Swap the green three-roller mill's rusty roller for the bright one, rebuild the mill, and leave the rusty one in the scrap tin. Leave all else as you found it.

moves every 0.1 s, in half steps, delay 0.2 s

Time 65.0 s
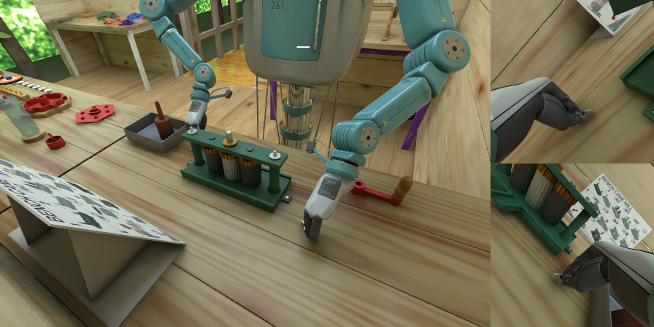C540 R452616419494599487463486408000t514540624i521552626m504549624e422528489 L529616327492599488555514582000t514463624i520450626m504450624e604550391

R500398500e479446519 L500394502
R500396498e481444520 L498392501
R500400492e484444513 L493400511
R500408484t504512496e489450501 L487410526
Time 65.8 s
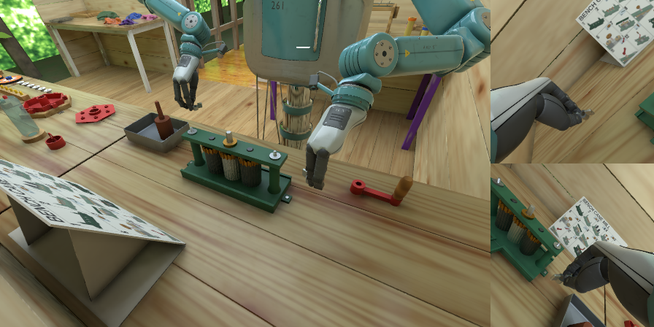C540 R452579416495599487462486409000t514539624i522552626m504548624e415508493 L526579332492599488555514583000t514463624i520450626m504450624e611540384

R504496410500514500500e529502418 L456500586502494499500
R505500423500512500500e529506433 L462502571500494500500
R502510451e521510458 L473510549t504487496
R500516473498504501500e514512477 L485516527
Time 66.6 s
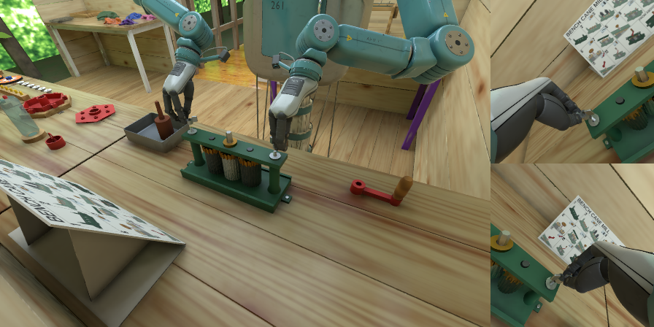C540 R453577391493599488450486414000t514539624i522552626m504548624e423508470 L513577356493599488549514586000t514463624i520450626m504450624e601547388

R500500500500500498500 L500502500502500500500
R499504498502500490500 L499508498507500504500
R497508495504500483500 L499514498511500507500
R497512497503500486500 L499516498509500506500
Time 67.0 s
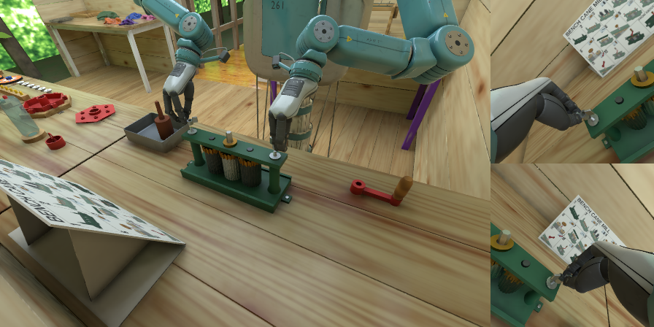C540 R453578391494599488450487414000t514539624i522552626m504548624e423508471 L513578356493599489550513586000t514463624i520450626m504450624e601547388

R498516500502500492500 L498514500503500503500
R500516500 L500514500
R500516500 L500514500
R502512500 L500510500
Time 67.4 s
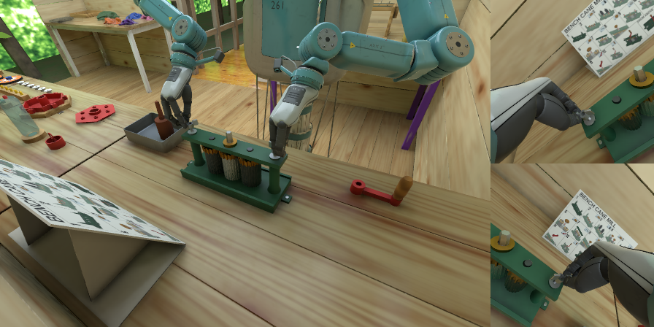C540 R452581391503599490449493414000t514539624i522552626m504548624e422509472 L513581356489599494549511586000t514463624i520450626m504450624e602548389

Rt506512496i498487495
hold
Lt505487496i500511496
hold
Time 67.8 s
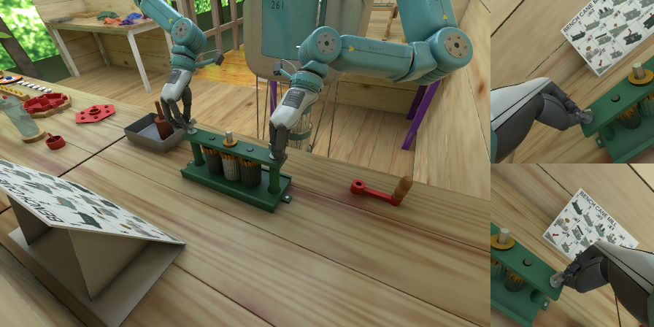C540 R452582390503599490449493414000t514540624i523551626m504548624e422510472 L513582356489599493549511586000t514463624i520450626m504450624e602548390

R504496501
R504488501
R502482499t507512496i496487494
R499480498
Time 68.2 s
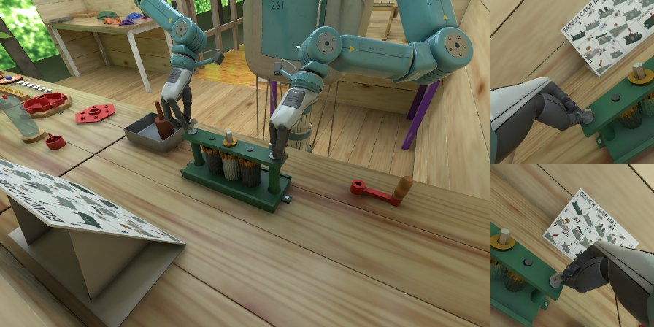C540 R453581391503599490449493414000t514540624i524551626m504548624e422510472 L513582356489599494549511586000t514463624i521450626m504450624e602548390

R500486500
hold
hold
hold
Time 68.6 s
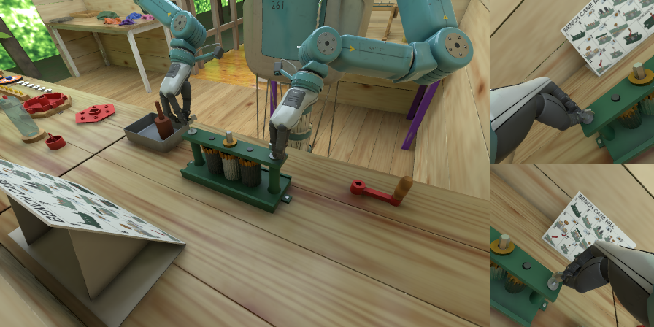C540 R453578390503599490449493414000t514540624i523551626m504548624e422508472 L513582356489599494549511586000t514463624i521450626m504450624e602548390

R502504500494500515500
R503508503488500530500e511510480
R507508504485500537500
R506506501485500535500
R504504501492500523500
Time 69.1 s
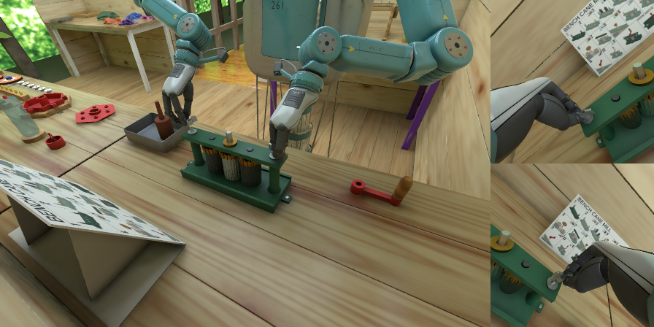C540 R453579391492599486450484415000t514540624i523551626m504548624e423509470 L513582356489599494549511586000t514463624i521450626m504450624e602548390

hold
hold
hold
hold
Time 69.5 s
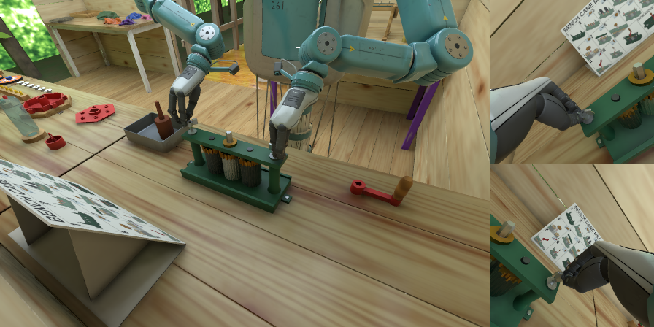C540 R453579391476595480454471416000t514540624i523551626m504548624e425512467 L513582356489599494549511586000t514463624i521450626m504450624e602549389

R500508500
R501514502498500500500
R501516502
R500514500
R500510498
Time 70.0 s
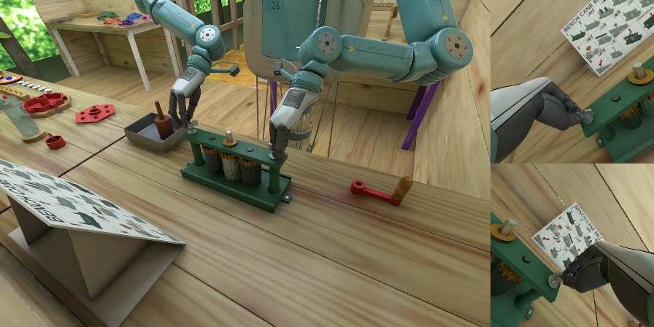C540 R453581391476595480454470416000t514540624i523551626m504548624e426513467 L513582356489599494549511586000t514463624i521450626m504450624e602549390

hold
R500500500
hold
Rt505509497i498490496 Lt504490497i499508497
R500502500t502503499i499497499 L500504500t501497499i500503499
R500502500502500499500t500499500i500501500m500501500 Lt500501500i500499500m500499500
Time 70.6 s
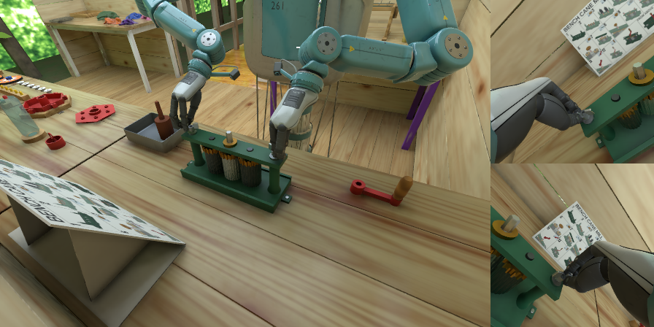C540 R453583391476595479454470416000t515540624i523552626m504548624e426515467 L513582356489599494549511586000t514463624i521450626m504450624e602549390

R499502498509500490500t500499500i500501500m500502500 Lt500501500i500499500m500498500
R497502497515500483500t500498500i500501500m500503500 Lt500502500i500498500m500497500
R495500497517500480500t501497500i500502500m500503500e493476502 Lt500502500i500494501m500497500
R495500495520500478500t501494500i500509500m500508500 L500504500500500498500t501505499i500491500m500493500
R495500495520502478500t501489500i500514499m500515501 L500502500503500495500t501511499i501481499m500487501
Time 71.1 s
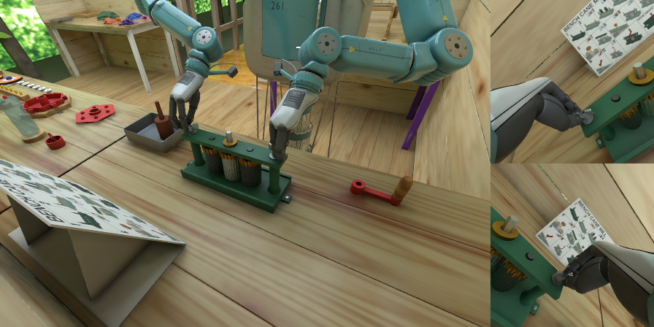C540 R453583391482597485453478415000t514538624i523554626m504550624e425513468 L513583356489599494549511586001t514465625i521450625m504449624e602549390

R500500494517502480500t501484500i499517499m500515501 L498500493507500489500t501515500i500478498m500485501
R520500486510500486500t500486500m500515501 L491500469508500485500t501511500i500483499m500485501e468478478
R539500477t500492500i498506500 L483500451508500485500t500504500i499493500m500491501
R531500458t500498500 L467498459
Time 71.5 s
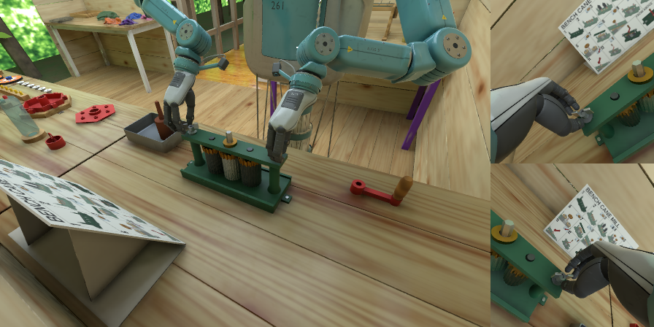C540 R453583390497600499450497413021t515528624i523566626m504563624e425509467 L513583356493600496549507587024t515475624i522435625m504437624e600548389

R507500446 L452498484502500499500
R477500453e516496477 L450498518t501496500m500499500
R453500474t502504500e498490500 L465500543t503495500
R446500509t501505500 L494500556
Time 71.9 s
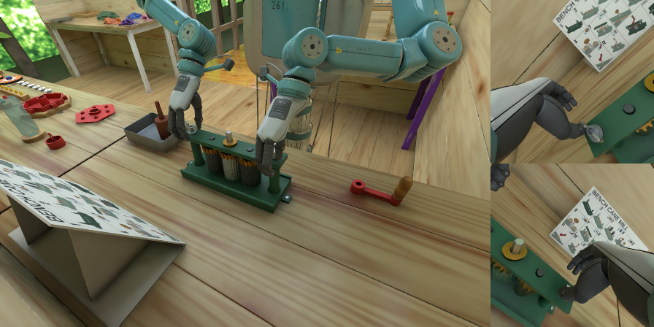C540 R458583383500600500450500413039t514518624i521572626m504572625e429510460 L507583349500600500550500587039t513482624i521427625m504428625e590544385

R457500541t500505500 L521502555t506500501
R484500556t497504500 L545502528t504504501
R515502557 L553502495t502505501
R543504533t496497500 L540502463
